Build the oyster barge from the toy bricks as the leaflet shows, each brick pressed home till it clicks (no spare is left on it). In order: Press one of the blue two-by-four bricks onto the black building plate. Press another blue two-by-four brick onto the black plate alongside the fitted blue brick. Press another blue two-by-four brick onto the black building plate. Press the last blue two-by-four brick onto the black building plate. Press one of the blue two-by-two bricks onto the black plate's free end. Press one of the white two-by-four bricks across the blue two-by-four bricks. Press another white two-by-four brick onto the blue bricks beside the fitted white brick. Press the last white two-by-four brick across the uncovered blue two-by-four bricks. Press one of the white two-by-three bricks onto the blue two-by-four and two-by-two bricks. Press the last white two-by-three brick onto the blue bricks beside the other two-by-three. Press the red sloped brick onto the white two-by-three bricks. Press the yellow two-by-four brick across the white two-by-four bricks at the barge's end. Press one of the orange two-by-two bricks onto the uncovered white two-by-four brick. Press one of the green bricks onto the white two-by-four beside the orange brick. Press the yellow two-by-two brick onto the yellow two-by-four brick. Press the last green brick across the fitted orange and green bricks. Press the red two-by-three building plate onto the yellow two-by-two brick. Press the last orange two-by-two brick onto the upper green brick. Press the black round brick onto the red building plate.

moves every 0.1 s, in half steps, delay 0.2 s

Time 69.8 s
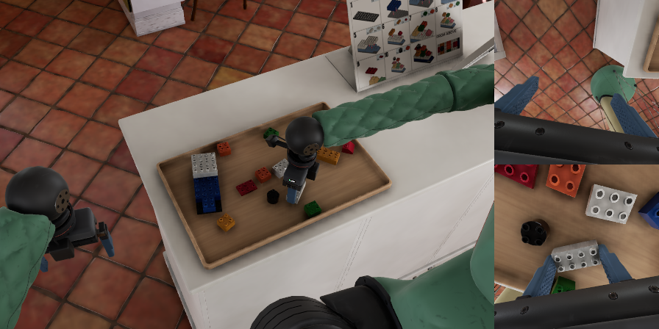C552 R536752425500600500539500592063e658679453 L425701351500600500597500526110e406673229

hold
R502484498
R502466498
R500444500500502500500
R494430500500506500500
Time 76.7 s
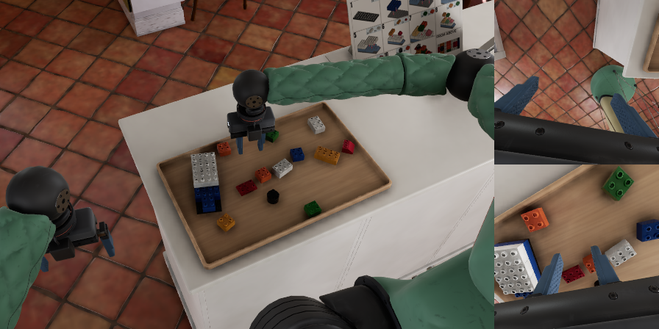C552 R508740450500600500597500525043e632678454 L425701351500600500596500526110e406673229

R595506565500494498500e574490498
R593506563500492500500e568492496
R591506561500492500500e566492494
R589506559500494500500
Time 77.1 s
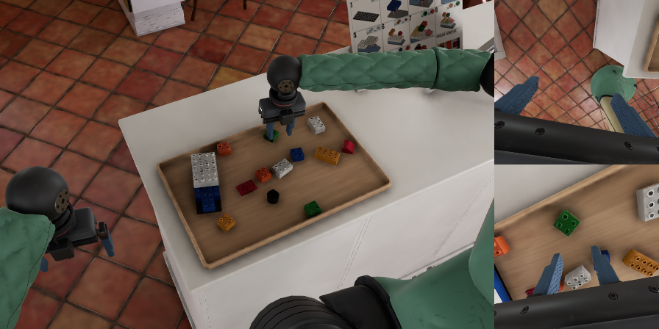C552 R528741465500600500595500530043e652676454 L425701351500600500597500526110e406673229

R585504559500492500500
R575506550500492500500
R560504539502494500500
R539504526502494500500
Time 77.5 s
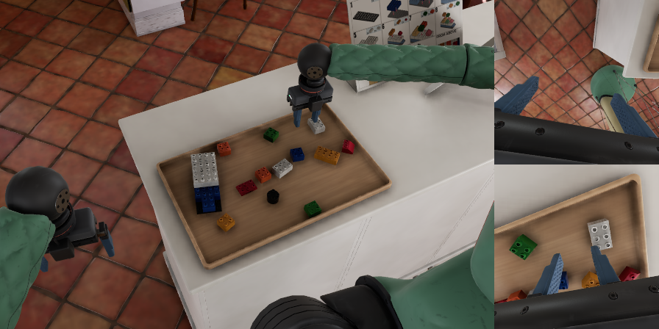C552 R547743478500600500593500536043e668675452 L425701351500600500597500526110e406673229

R523502515
R514500505500498498500
R506498500
hold
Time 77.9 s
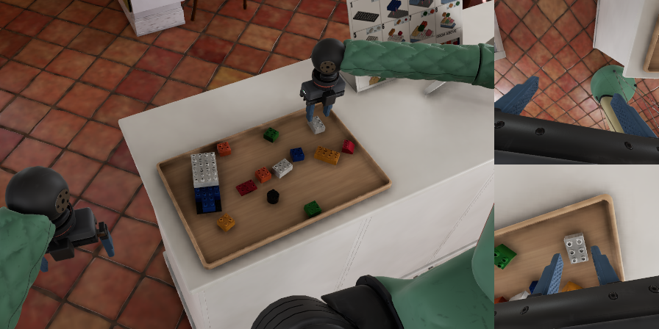C552 R554744484500600500592500539043e675675450 L425701351500600500597500526110e406673229

hold
R500512496e490504501
R498526494e484512501
R500530496e482516501
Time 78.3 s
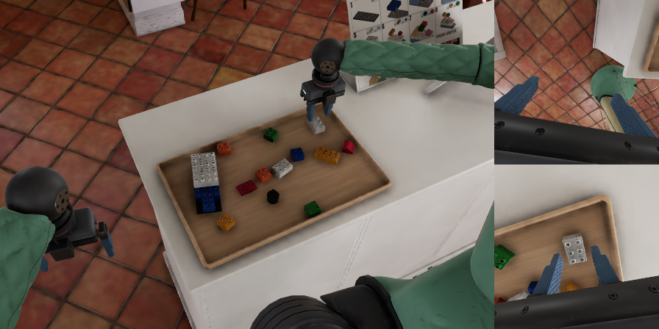C552 R554744484501600500592499539043e675674450 L425701351500600500597500526110e406673229

R502526498
R502518500
R502510498
R504502498
